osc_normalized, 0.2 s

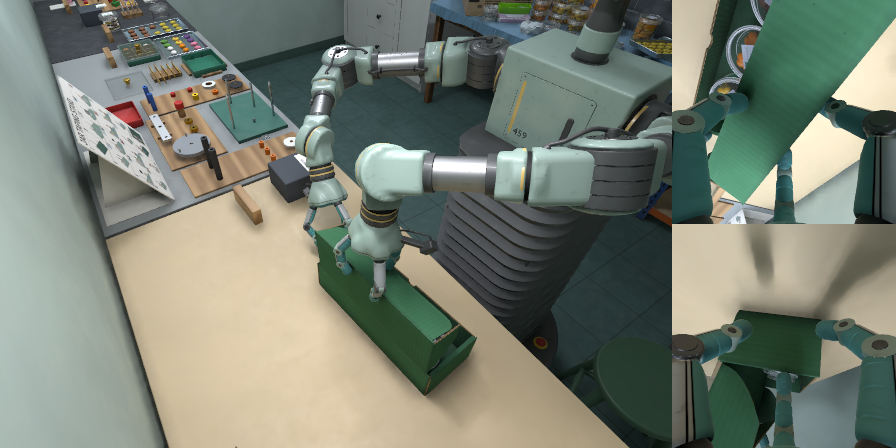R 516 -183 72, 14 55 -82, -90 41 12, 71, tips 0 -43 146, 37 22 145, -38 22 145. L 586 23 199, 7 0 -100, 46 89 4, 73, tips 0 43 147, 42 -24 146, -37 -21 146. Base. Camera 891 365 805, -39 -58 -72, -82 58 -2

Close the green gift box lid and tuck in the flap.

[0.000, 0.000, 0.000, 0.000, 0.000, 0.000, 0.21, 0.000, 0.000, 0.000, 0.000, 0.000, 0.000, 0.000, 0.000, 0.000, -0.093, -0.002, -0.077, 0.008, 0.069, 0.000, 0.23, 0.000, -0.020, -0.007, -0.018, 0.011, 0.001, 0.017, 0.009, -0.006, 0.000, 0.000, 0.000]
